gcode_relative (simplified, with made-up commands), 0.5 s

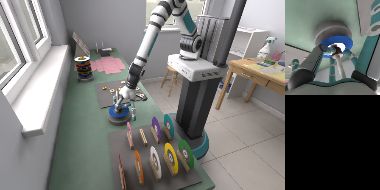R 595 184 72, 34 -2 -94, 94 -1 34, 49, tips 0 2 139, 110 -36 130, 28 38 147, -29 38 147, -114 -37 128. Base. Camera 720 864 606, -29 -79 -54, -94 33 2

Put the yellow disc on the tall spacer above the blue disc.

G91 G1 X-45.1 Y1.5 Z28.6 A0.0 B0.0 C0.0 S44.4
M100 (thumb) 0.0 -23.0 7.0
M100 (index) 1.5 -0.6 -0.3
M100 (middle) -8.8 -11.3 0.2
M100 (ring) 9.4 -11.9 0.2
M100 (little) 1.8 0.7 1.8
